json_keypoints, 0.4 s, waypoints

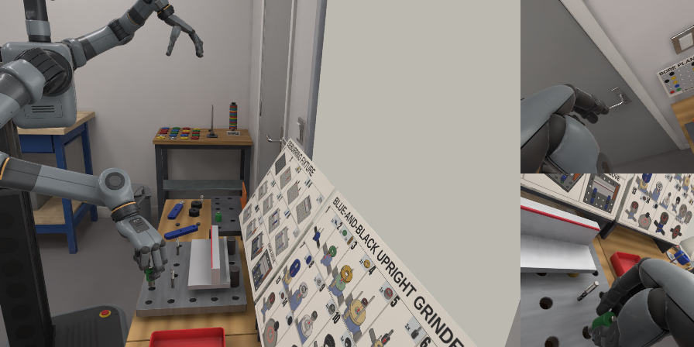R 263 -603 900, 0 -4 -100, 47 -88 4, 13, tips 17 32 123, 25 60 124, 6 62 124, -14 43 56. L 512 33 1384, 0 0 -100, -100 0 0, 96, tips 17 13 122, 29 -106 123, 6 -107 125, -18 -107 121. Base. Camera 159 -1385 1412, 41 85 -32, 91 -42 4
{"right": {"points": [263.0, -597.6, 1020.0, 255.1, -588.1, 899.5, 270.4, -617.1, 900.7], "thumb": [16.8, 31.6, 123.1], "index": [24.6, 59.6, 124.3], "middle": [5.6, 62.3, 124.2], "ring": [-13.5, 42.7, 56.3]}, "left": {"points": [511.9, 32.9, 1504.1, 453.8, 33.0, 1384.1, 569.8, 32.9, 1384.0], "thumb": [16.9, 12.7, 121.9], "index": [29.1, -106.0, 123.5], "middle": [5.6, -106.9, 124.6], "ring": [-18.0, -107.0, 121.0]}, "base": [0.0, 0.0, 0.000]}

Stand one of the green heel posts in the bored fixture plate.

{"right": {"points": [265.2, -598.2, 1015.6, 259.5, -593.7, 895.4, 268.8, -611.4, 895.9], "thumb": [18.6, 47.0, 118.5], "index": [23.7, 51.7, 121.7], "middle": [5.6, 54.2, 120.8], "ring": [-13.3, 42.0, 56.7]}, "left": {"points": [511.5, 32.8, 1504.1, 453.8, 32.9, 1384.0, 569.8, 32.8, 1384.2]}}
